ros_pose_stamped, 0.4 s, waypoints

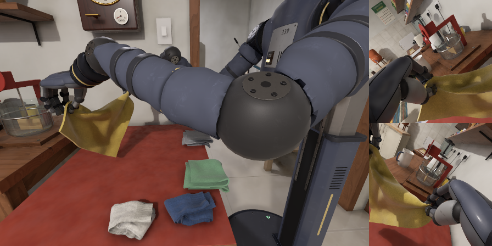R 623 -123 1046, 41 14 -90, 91 1 41, 0, tips 16 48 122, 22 60 126, 4 50 123, -12 50 122, -28 52 110. L 727 94 1044, 39 -23 -89, -86 26 -44, 0, tips 16 -42 123, 21 -56 126, 4 -55 124, -13 -50 122, -28 -52 110. Base. Camera 417 548 1161, -1 -94 -35, -100 2 -3
right_pose: {position: {x: 0.6227, y: -0.1227, z: 1.0464}, orientation: {x: 0.675, y: 0.704, z: 0.196, w: 0.101}}
right_gripper: {position: 0.0000}
right_thumb: {thumb_x: 0.0156, thumb_y: 0.0476, thumb_z: 0.1216}
right_index: {index_x: 0.0223, index_y: 0.0598, index_z: 0.1262}
right_middle: {middle_x: 0.0043, middle_y: 0.0503, middle_z: 0.1227}
right_ring: {ring_x: -0.0125, ring_y: 0.0500, ring_z: 0.1217}
right_little: {little_x: -0.0275, little_y: 0.0520, little_z: 0.1095}
left_pose: {position: {x: 0.7267, y: 0.0941, z: 1.0445}, orientation: {x: -0.570, y: 0.789, z: -0.211, w: 0.094}}
left_gripper: {position: 0.0000}
left_thumb: {thumb_x: 0.0158, thumb_y: -0.0420, thumb_z: 0.1230}
left_index: {index_x: 0.0208, index_y: -0.0556, index_z: 0.1255}
left_middle: {middle_x: 0.0037, middle_y: -0.0547, middle_z: 0.1242}
left_ring: {ring_x: -0.0125, ring_y: -0.0502, ring_z: 0.1218}
left_little: {little_x: -0.0279, little_y: -0.0517, little_z: 0.1095}
base: {forward: 0.0000, left: 0.0000, turn_left: 0.000}

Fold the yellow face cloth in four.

right_pose: {position: {x: 0.6303, y: -0.1501, z: 1.0279}, orientation: {x: 0.709, y: 0.670, z: 0.193, w: 0.111}}
right_thumb: {thumb_x: 0.0169, thumb_y: 0.0592, thumb_z: 0.1166}
right_index: {index_x: 0.0203, index_y: 0.0452, index_z: 0.1211}
right_middle: {middle_x: 0.0044, middle_y: 0.0497, middle_z: 0.1225}
right_ring: {ring_x: -0.0125, ring_y: 0.0505, ring_z: 0.1216}
right_little: {little_x: -0.0280, little_y: 0.0536, little_z: 0.1095}
left_pose: {position: {x: 0.7523, y: 0.0564, z: 1.0263}, orientation: {x: -0.526, y: 0.813, z: -0.231, w: 0.094}}
left_thumb: {thumb_x: 0.0175, thumb_y: -0.0586, thumb_z: 0.1153}
left_index: {index_x: 0.0206, index_y: -0.0426, index_z: 0.1205}
left_middle: {middle_x: 0.0040, middle_y: -0.0511, middle_z: 0.1224}
left_ring: {ring_x: -0.0125, ring_y: -0.0504, ring_z: 0.1217}
left_little: {little_x: -0.0277, little_y: -0.0526, little_z: 0.1095}
